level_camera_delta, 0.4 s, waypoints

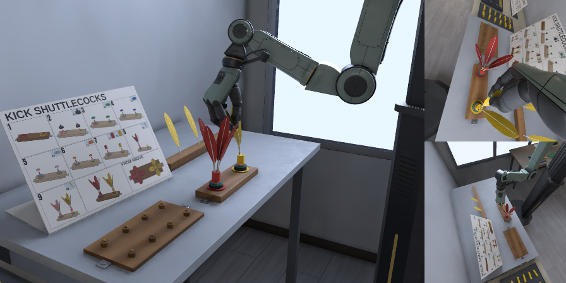R 60 337 1176, 28 95 15, -80 31 -52, 0, tips 19 47 148, 29 63 150, 4 60 149, -13 51 68. Base. Camera 1344, 0 31 95, 100 -1 0

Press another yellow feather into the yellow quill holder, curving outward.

R504517501497498498500t504531487i498485494m502487492r500500500 B500500500
